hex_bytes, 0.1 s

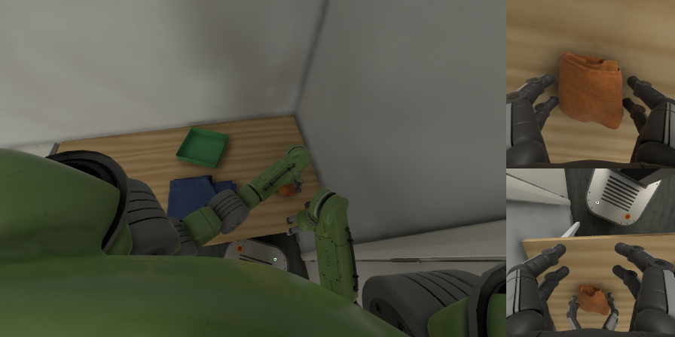R 189 671 120, 0 100 0, -99 0 -14, 66, tips 19 -41 147, 18 41 147, -18 41 147, -18 -41 146. L 158 759 324, -1 100 -1, -97 -1 -26, 99, tips 18 58 147, 18 -57 147, -18 -57 147, -18 57 147. Base. Camera 791, 0 88 48, 100 0 0

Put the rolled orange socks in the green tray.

8008008008008008007A18008008008008008008008008008008008008007FD83980080080035B800800800800800800800800800800800800800800800
